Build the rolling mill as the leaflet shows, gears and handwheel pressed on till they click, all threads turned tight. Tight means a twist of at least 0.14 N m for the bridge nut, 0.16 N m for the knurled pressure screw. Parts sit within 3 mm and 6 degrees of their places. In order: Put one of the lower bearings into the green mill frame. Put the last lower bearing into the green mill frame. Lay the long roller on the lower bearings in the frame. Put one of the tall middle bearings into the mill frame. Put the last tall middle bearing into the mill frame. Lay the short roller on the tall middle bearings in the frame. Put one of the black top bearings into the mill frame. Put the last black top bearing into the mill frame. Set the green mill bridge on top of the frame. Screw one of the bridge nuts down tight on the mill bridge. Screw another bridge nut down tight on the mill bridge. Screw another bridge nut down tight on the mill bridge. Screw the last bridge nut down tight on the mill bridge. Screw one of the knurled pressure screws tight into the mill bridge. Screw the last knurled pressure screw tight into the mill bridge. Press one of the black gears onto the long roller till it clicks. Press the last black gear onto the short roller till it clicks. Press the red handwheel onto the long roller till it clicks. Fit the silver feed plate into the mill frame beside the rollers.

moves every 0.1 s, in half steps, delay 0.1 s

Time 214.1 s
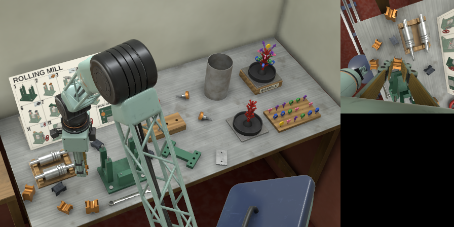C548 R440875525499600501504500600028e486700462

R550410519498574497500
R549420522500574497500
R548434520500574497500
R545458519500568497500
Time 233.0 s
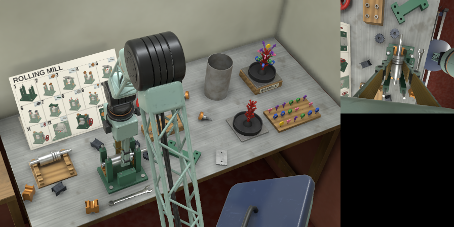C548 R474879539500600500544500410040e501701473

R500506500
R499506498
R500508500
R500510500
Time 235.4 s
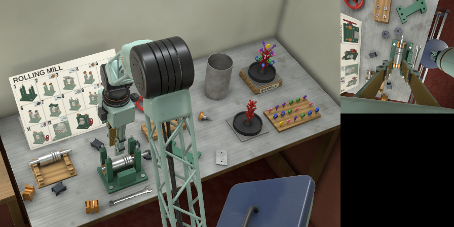C548 R467859538496600498551500414038e505695461

R410460480487470516500
R395486476483464517500
R387498472479460519500
R382506471478460521500
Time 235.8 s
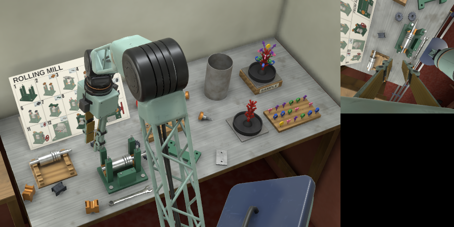C548 R447851533488598487570499428038e501695459

R382508471476460522500
R382508471477460519500
R382506471475460517500
R382506471474460516500
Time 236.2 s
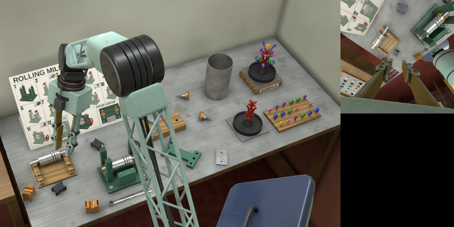C548 R422852527484593468588499453038e488704471

R384510471473462514500
R393516473474466511500
R411524477477470509500
R442548484484482509500
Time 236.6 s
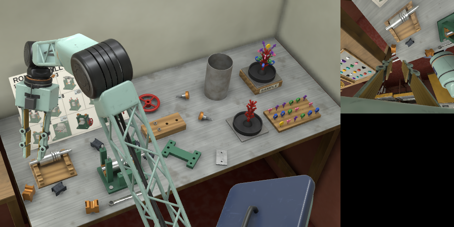C548 R398854521491585448598498480038e469718483

R470570492490492507500
R490582497
R496586501
R500584500
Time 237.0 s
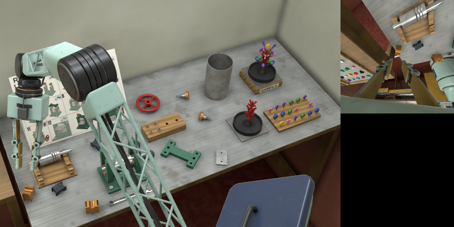C548 R392869520493581442599499487038e458730492

R500580500
R500562500
R501542502
R501520502
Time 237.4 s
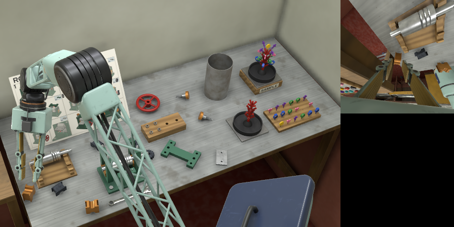C548 R392884520492581442599500486038e454738498

R500508500
hold
hold
R501518492502502499500
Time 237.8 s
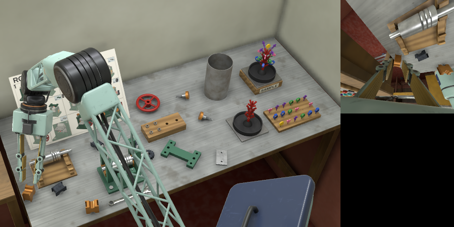C548 R392886520492582443599500486038e454739498

R501538484502504499500
R498544484
R499534488
R498518494
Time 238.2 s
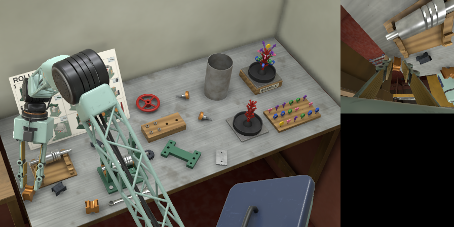C548 R392893517491582443599500484038e452741499

hold
hold
R500500500500500500462
R500500500
hold
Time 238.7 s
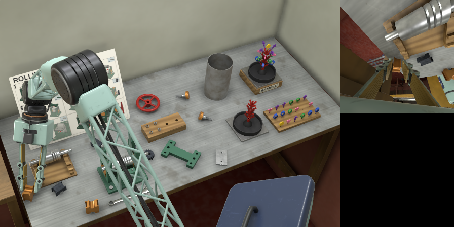C548 R392894516491582443599500484038e452742499

hold
hold
hold
hold
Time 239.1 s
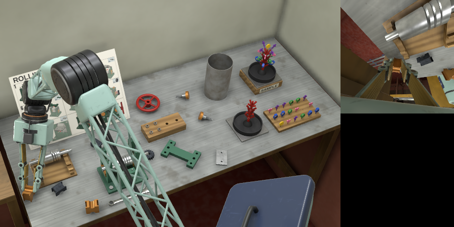C548 R392894516491582443599500485028e452742499

hold
R500468500
R500432500
R500398500
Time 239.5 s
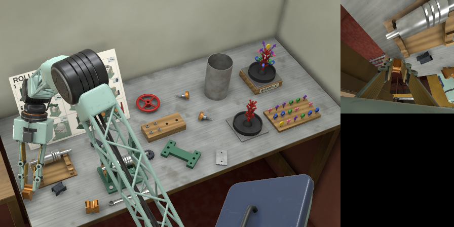C548 R392890516491582443599500484028e452741498

R498382501
R503374500497500500500
R503376500
R507390503496498501500
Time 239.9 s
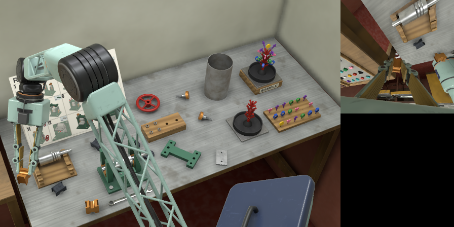C548 R392865516491583445599500484028e459728489

R516406506496494501500
R546438517496486501500
R578468528497478500500
R602490538497474500500
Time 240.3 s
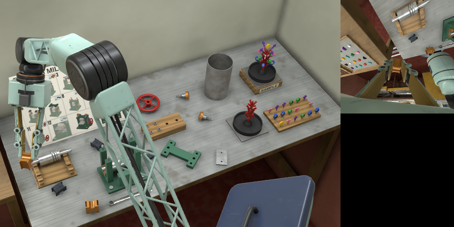C548 R399847519494583444600501491028e466720484

R615498542496470498500
R620500543498466497500
R620500543499464496500
R620498543502466496500
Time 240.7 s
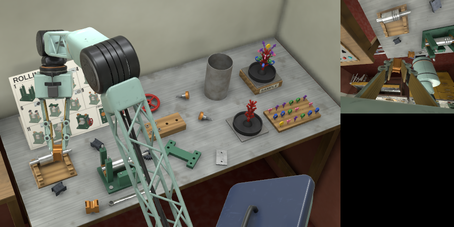C548 R424846527506582443599502513028e474719488

R618498542500466497500
R612500541499466496500
R600510537501470494500
R570534527501478494500
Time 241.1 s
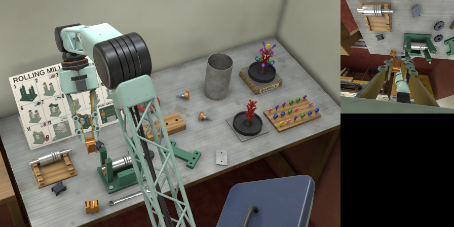C548 R449846536519582446593502536028e481718491

R540554516500486497500
R516558506
R506544501
R500524500
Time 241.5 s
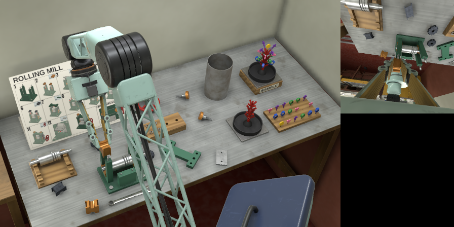C548 R457856539524582448590501543028e481721495

hold
hold
hold
R501502502501500502500
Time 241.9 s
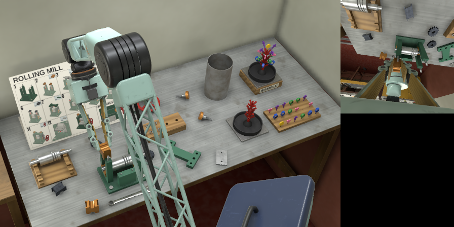C548 R457858539524582449590501544028e481722496

R501504502
R500508500
R500516500502500499500
R500528500
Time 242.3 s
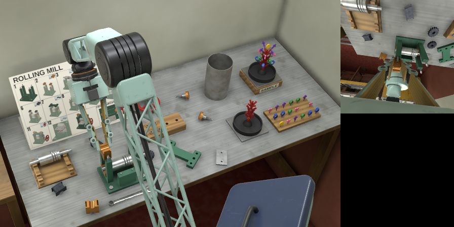C548 R457860538524583449590501544028e481722496

R498548501
R498562501
R500564503
R500554503
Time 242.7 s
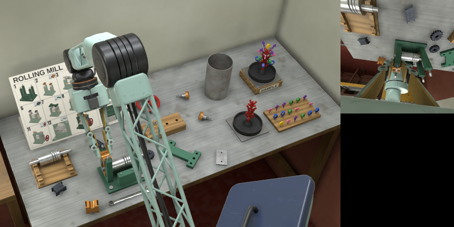C548 R457871538525583449590500544028e479726499

R498536501501500502500
R498522501
hold
hold
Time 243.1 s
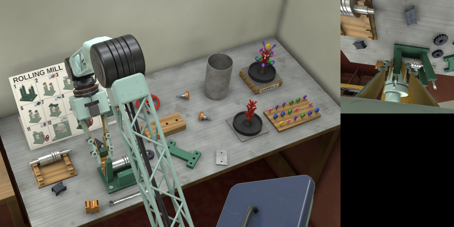C548 R457879538524582449590501544028e477730503

hold
R500500500501500502510
R500500500501500502509
hold
hold
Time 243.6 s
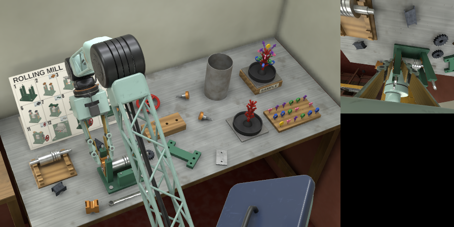C548 R457879539524583449590501544039e477730503

R500484500
R500454500
R500420500
R500396500
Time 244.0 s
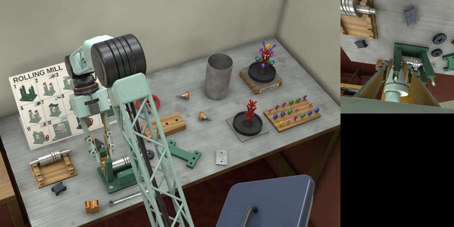C548 R457874539524583449590501544038e478728501

R500398493503492500508
R498418480507482503500
R494450460512466506500
R491478445515452511500
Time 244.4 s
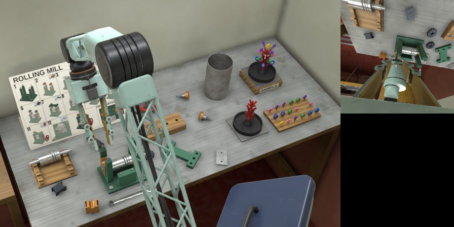C548 R457854537525585454587501549046e482716489

R489496432519442516500
R489506432519438521500
R488518430516438523500
R487540433513440525500
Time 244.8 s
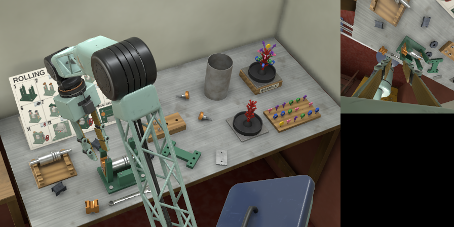C548 R454852523529593478560501580046e484702465

R487564433510442528500
R489582432508442529500
R490592436504444529500
R490588441500450527500
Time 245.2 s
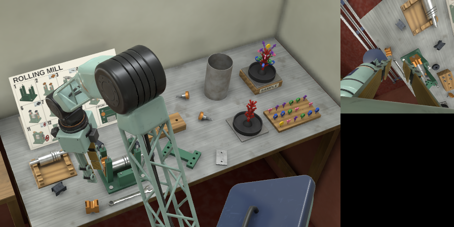C548 R451866508517599497517500599046e488695450

R492572454499460523500
R494550467497474517500
R498526484496486512500
R499510496
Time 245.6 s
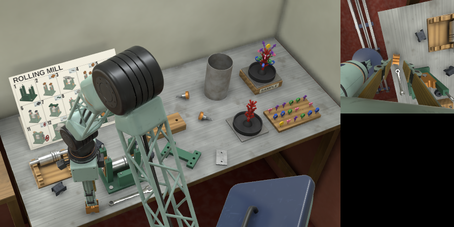C548 R450882498502600501485499599046e487696451

hold
hold
hold
R500522500
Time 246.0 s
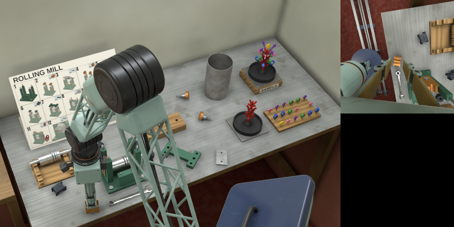C548 R449883497499600500483500599046e488696452

R500544500
R498548501
R500534500
R500520500
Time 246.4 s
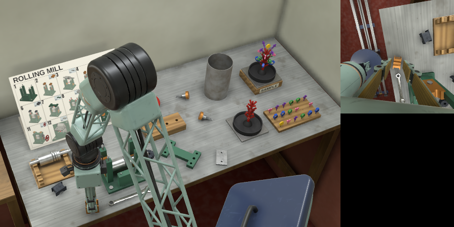C548 R449890497500600500483500599046e483699457

hold
hold
R500500500500500500460
R500500500500500500460
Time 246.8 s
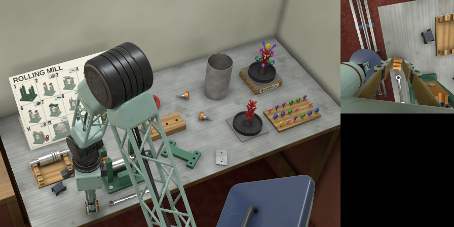C548 R449893497499600500483500599046e481701459

R500500500500500500460
hold
R500500500500500500463
hold
